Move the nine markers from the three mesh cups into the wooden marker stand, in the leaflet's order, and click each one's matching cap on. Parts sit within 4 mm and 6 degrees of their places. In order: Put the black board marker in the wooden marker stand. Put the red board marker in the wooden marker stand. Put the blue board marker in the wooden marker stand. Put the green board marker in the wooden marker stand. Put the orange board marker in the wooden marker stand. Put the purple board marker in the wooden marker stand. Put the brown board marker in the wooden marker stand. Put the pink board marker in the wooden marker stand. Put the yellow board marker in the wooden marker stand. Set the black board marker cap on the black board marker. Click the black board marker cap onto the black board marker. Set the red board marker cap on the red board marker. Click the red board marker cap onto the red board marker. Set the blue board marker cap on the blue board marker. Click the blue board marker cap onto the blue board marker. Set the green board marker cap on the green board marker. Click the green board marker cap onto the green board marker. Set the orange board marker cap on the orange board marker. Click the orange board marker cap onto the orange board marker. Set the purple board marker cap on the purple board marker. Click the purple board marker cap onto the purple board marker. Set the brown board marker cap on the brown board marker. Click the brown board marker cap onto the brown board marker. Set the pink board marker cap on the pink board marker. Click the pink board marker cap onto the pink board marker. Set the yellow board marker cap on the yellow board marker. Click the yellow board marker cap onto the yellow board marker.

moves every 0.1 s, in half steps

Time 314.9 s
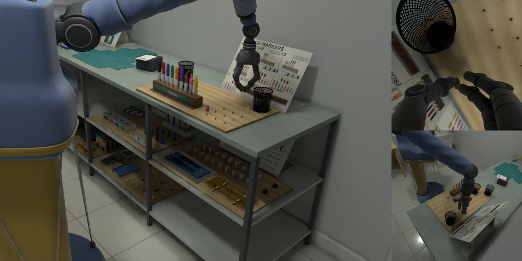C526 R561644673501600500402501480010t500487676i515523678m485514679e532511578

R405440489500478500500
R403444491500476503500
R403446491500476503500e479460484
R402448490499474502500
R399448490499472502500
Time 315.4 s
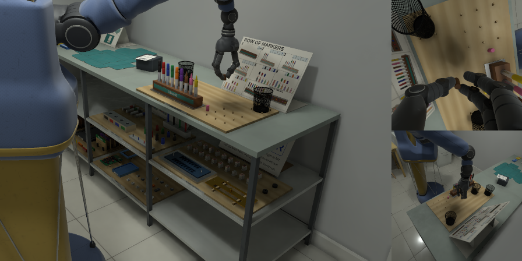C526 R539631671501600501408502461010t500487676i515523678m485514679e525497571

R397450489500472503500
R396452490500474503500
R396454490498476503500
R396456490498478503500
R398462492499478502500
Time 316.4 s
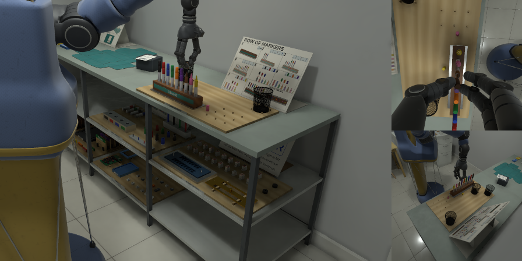C526 R495618666501600501426501433010t500487676i515523678m485514679e520488567

R494504498499500502500
hold
hold
R498496499
hold
R498498499499500504500
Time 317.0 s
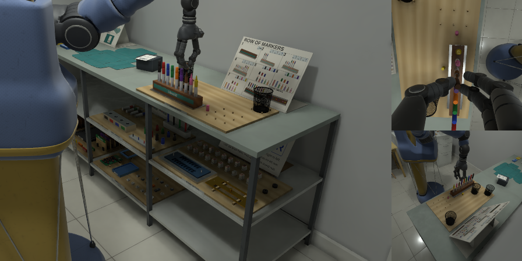C526 R495618666500600500426500433010t500487676i515523678m485514679e520489568

R501498498498500509500
R503498500497500513500
R503498500496500515500
R501500498496500515500
R501500498495500514500
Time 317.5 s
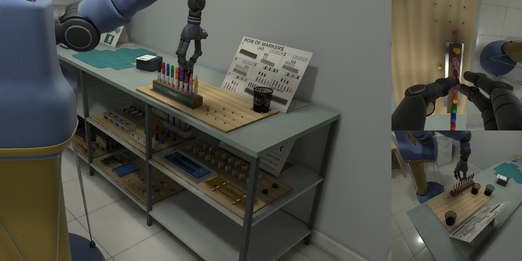C526 R495619666489599497427490433010t500487676i515523678m485514679e522492567

R500500497495500509500
R498498499499500504500
hold
hold
hold
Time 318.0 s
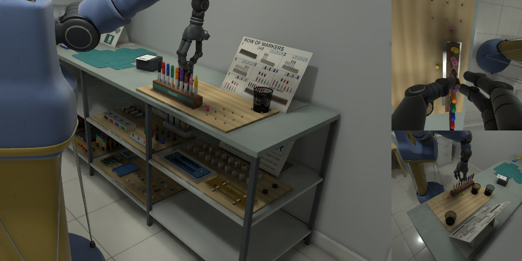C526 R495619666484599495427485433010t500487676i515523678m485514679e523493567

R498506499
R498516499
R500520497
R500518497
R500518497
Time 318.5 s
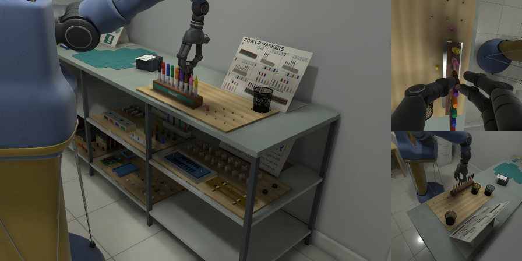C526 R495623666484599495427485433010t500487676i515523678m485514679e524495569

R497518498
R497512498
hold
hold
hold
hold
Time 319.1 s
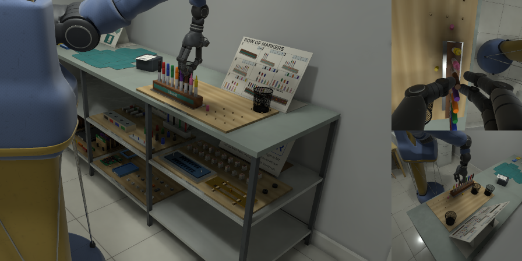C526 R495626666484599495427485433010t500487676i515523678m485514679e525497570

hold
Rt500500501m500495498
Rt500500501m500498499
Rt500499500i500501500m500501500
Rt500499499i500503500m500503500
Rt500498499i500504500m500504500
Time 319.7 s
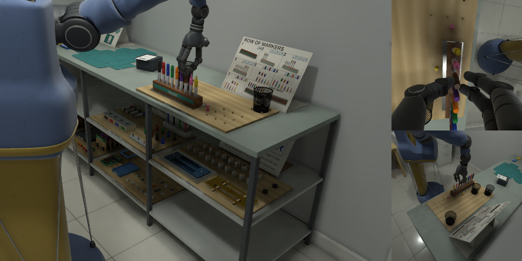C526 R495626666484599495427485433013t500484677i515524678m485516679e525497570

Rt500497499m500504500
Rt500495500i500500499m500504500
Ri500497500m500504500
R498494499t500496500i500495500m500502499
R497484498501500496500t500498500
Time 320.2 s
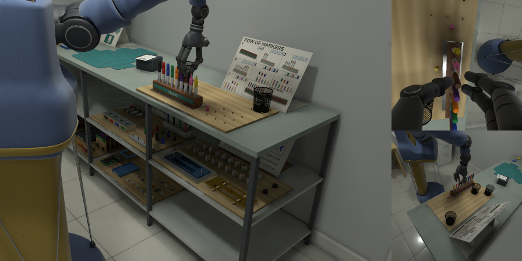C526 R495626666484599495427485433021t500479676i515525678m485521679e525497570

R495472496502500491500i500497500
R491466493506500482500e481468492
R487470490508500473500
R491480493506500479500
R495492496
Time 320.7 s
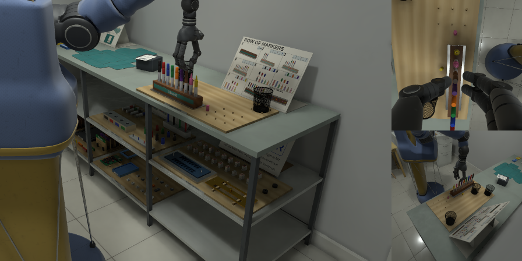C526 R494620665499600500426499433021t500478676i515521678m485521678e521489568

hold
hold
Rt500503501i500496500m500496500
Rt500504501i500495500m500495500
Rt500504500i500495500m500495500
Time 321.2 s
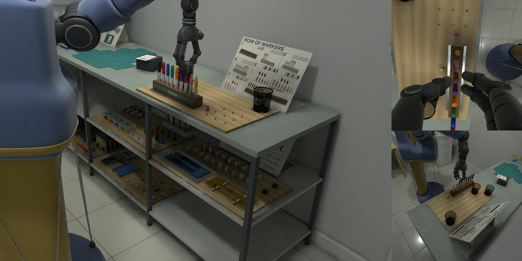C526 R494620665500600500426500433018t500479677i515520678m485519678e520489568

Rt500506500i500495500m500495500
Rt500506500i500495500m500495500
Rt500505500i500495500m500495500
Rt500505500i500495500m500495500
Rt500505500i500495500m500495500
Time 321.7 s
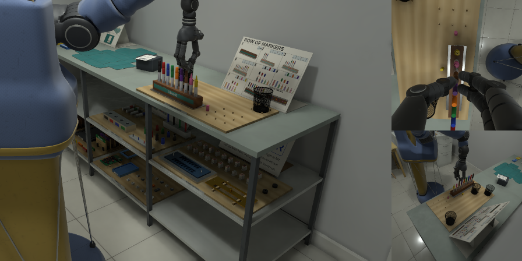C526 R494620665500600500426500433001t500488677i515512678m485511678e520489568

Rt500502500i500498500m500498500
R497502498t500507497i500495498m500495498
R497508498t500515493i500488495m500488495
R498512499t500522488i500482492m500482492
R498514499
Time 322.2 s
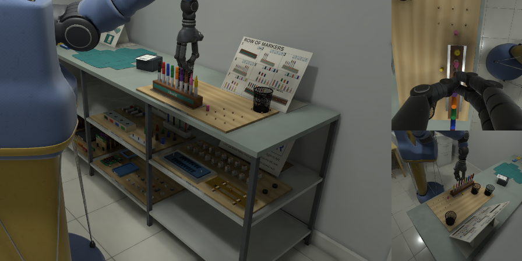C526 R494622665500600500426500433000t500496675i515505677m485505677e521490569

R497516498t500513493i500489495m500489495
R497520498t500519489i500484492m500484492
R497520498t500519489
R500522497
hold
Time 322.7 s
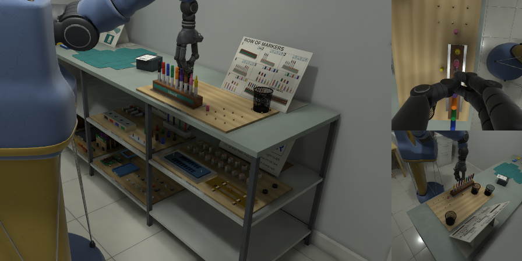C526 R494623665500600501426501433000t500497673i515505676m485505676e522491569

hold
hold
R497500498t500515491i500487493m500487494
R499482494t500501498i500499498m500499499
R512468481498502499500t500484502i500514501m500514502
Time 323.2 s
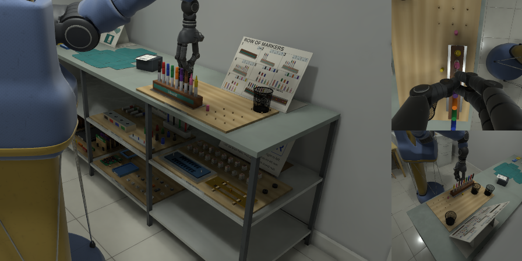C526 R495621665500600500426500433000t500495673i515506676m485506676e521490568

R527458465500504500500t500480503i500516502m500517502
R546464447500506500500t500481503i500517502m500517502
R561478434500508500500
R568498431500510500500
R565518436498512499500
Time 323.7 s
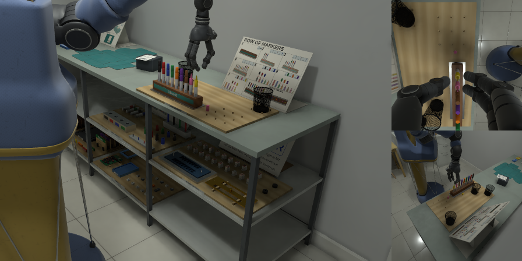C526 R510617650499600501421500438026t500475676i515524678m485524678e516485551

R554546446498512499500
R544568456498512499500
R530584468498512499500
R519588479501510498500
R510582487501508498500
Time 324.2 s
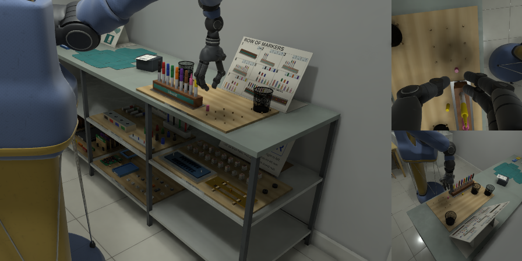C526 R520637642499600500415499447027t500475676i515524678m485524678e520492547

R505570491500506497500
R501552496500504497500
R497534498501504498500
R497516498
hold
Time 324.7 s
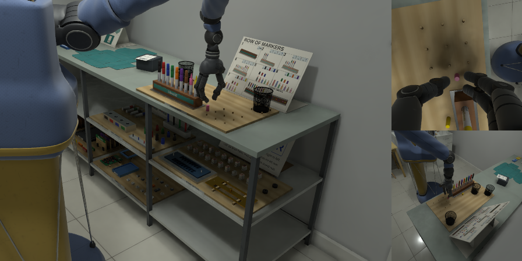C526 R520648641500600500414500450027t500475676i515524678m485524678e524498551

hold
hold
hold
R497512500
R497528500
R497534500
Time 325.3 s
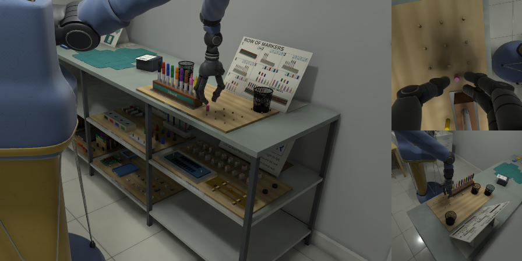C526 R520651641500600500414500449027t500475676i515524678m485524678e525500552

R500530500
R497526498
R497520498
R498510499
hold
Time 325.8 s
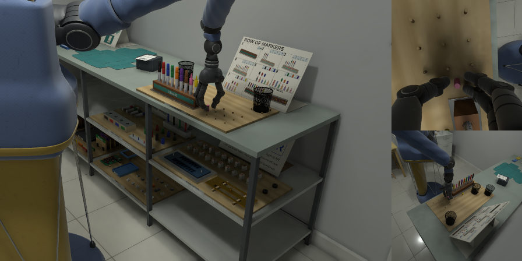C526 R520658641500600500414500450027t500475676i515524678m485524678e528504555

hold
hold
Rt500503502m500497501
hold
Rt500504501m500497501
Rt500507499m500496500
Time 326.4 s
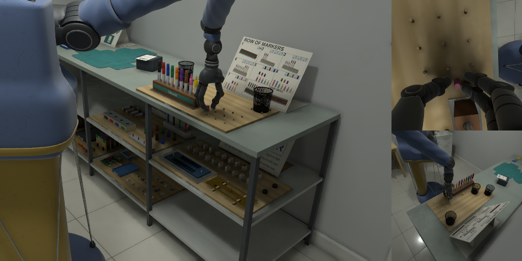C526 R520658641500600500414500450022t500478678i515524678m485521679e528504555

Rt500507499m500495500
Rt500507499m500495499
Rm500495499
Rm500494499
hold
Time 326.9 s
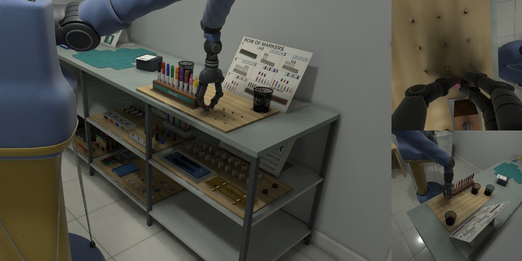C526 R520658641500600500414500450012t500485677i515524678m485515678e528504555

Rt500502499m500494499
Rm500493498
Rt500503498m500492497
R498494499t500504498
R498480499t500506498m500492497
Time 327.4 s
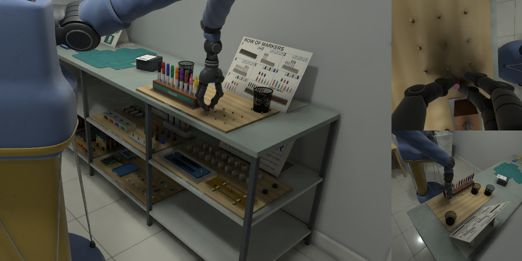C526 R520658641500600500414500450011t500485677i515524678m485513678e528504555

R496462499500498500500
R496442499500496500500
R496426502500496500500
R494408505500494500500
R488398509500490500500
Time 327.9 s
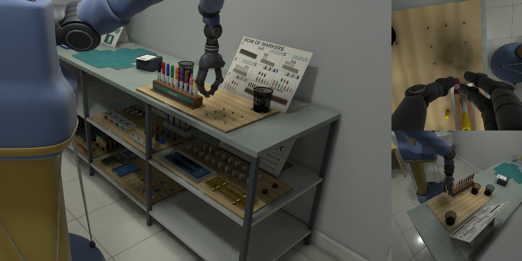C526 R520642642500600501416500447010t500486677i515524678m485513678e522495549

R483396515499488502500
R474400523499488502500
R463408535500488500500
R454418546500488500500
R446438554499488502500
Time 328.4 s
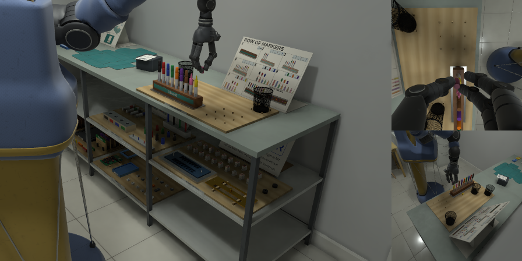C526 R512617649501600501422501437010t500486677i515524678m485513678e515484548

R443460557499490502500
R449490549499492502500
R462516536
R477528520502498501500
R489528507502498501500
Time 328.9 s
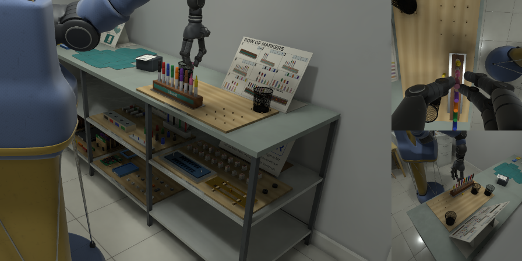C526 R501617660500600500426500433010t500486677i515524678m485513678e518486560

R496516499
hold
hold
hold
R498502496500500503500
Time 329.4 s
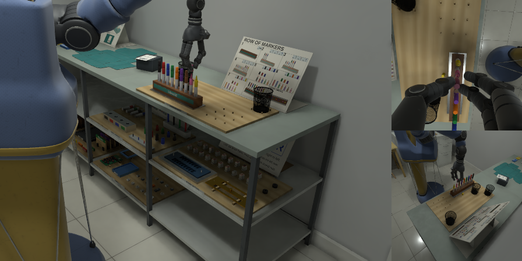C526 R500618660500600500426500433010t500486677i515524678m485513678e519487561

R498506496501500506500
R500508497499500507500
R500510497
R500514497500500503500
R497516498
